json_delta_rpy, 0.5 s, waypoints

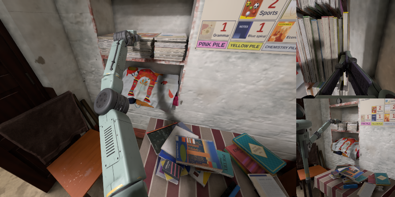R 1112 72 708, 97 -23 -10, 10 -3 99, 0. Base. Head 0 36. Camera 244 0 816, 81 0 -59, 0 -100 0

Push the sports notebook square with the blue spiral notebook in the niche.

{"arm": {"position": {"x": -43.8, "y": 11.5, "z": 2.3}, "rotation": {"roll": 0.0, "pitch": 0.0, "yaw": 0.2}}, "base": {"forward": -0.2, "left": -0.1, "turn_left": 0.0}}
